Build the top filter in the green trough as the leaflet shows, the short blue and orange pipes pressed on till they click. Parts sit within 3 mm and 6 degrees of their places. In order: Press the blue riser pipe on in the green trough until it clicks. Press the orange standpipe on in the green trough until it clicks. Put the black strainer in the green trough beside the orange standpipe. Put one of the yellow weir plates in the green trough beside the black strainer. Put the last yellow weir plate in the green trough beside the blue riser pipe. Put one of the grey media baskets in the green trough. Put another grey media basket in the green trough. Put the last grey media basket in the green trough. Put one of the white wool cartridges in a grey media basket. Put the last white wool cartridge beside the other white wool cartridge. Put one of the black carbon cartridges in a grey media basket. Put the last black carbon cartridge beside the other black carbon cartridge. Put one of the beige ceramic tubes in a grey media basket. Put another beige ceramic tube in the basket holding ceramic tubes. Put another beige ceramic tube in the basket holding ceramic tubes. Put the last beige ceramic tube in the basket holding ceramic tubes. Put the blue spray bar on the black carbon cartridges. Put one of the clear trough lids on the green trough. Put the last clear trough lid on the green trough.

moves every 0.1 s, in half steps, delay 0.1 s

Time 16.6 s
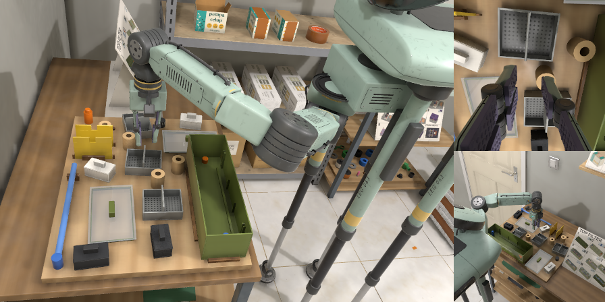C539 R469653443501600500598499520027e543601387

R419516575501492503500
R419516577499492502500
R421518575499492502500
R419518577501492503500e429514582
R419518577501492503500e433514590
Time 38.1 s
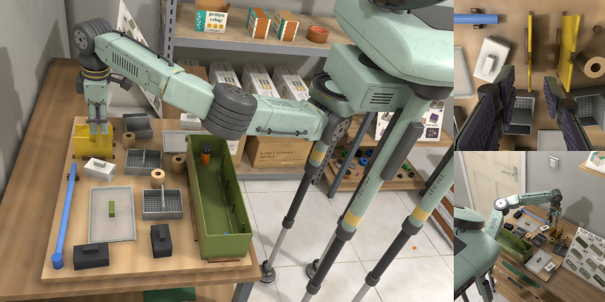C539 R439657453500600500482500598032e517605409

hold
R500516500502500501486
R500532500
R500542500
R501540503
R502532501
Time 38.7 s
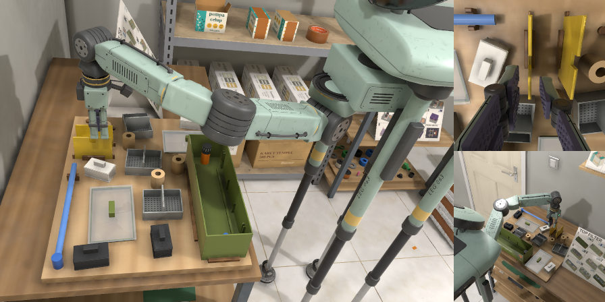C539 R439663453500600500482500598019e517608408

R500524500e501504498
R500514500
hold
hold
hold
R500500500500500500482
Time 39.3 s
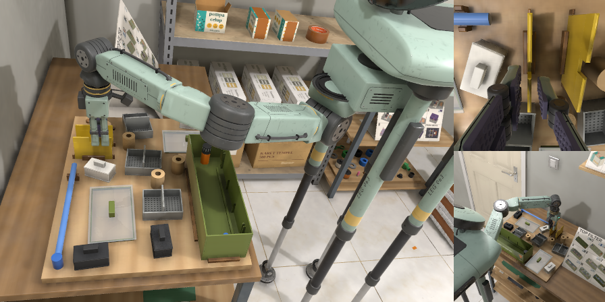C539 R439669453500600500482500598018e517610407

hold
hold
hold
hold
hold
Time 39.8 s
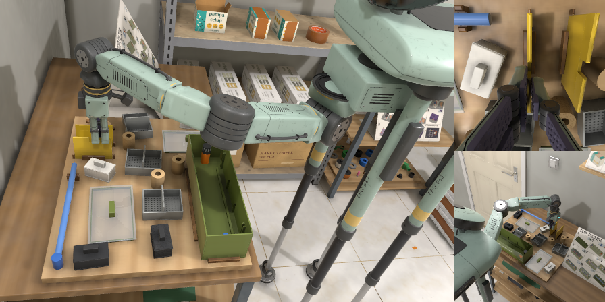C539 R439669453500600500482500598003e517610407

hold
hold
R500488500
R500466500
R506444500
